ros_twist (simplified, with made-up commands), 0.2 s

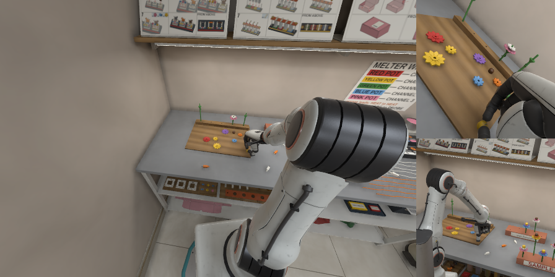R 547 -166 26, 0 0 -100, 100 7 0, 2, tips 24 48 155, 26 80 157, 9 62 90, -14 58 81, -31 59 73. Base. Camera 22 146 689, 70 -8 -71, -12 -99 0

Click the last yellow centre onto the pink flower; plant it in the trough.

twist: {linear: {x: 0.095, y: 0.013, z: 0.098}, angular: {x: 0.00, y: 0.00, z: 0.00}}
gripper: {position: 0.000}
thumb: {thumb_x: 0.000, thumb_y: 0.000, thumb_z: 0.000}
index: {index_x: 0.000, index_y: 0.000, index_z: 0.000}
middle: {middle_x: 0.000, middle_y: 0.000, middle_z: 0.000}
ring: {ring_x: 0.000, ring_y: 0.000, ring_z: 0.000}
little: {little_x: 0.000, little_y: 0.000, little_z: 0.000}
cmd_vel: {linear: {x: 0.000, y: 0.000}, angular: {z: 0.00}}
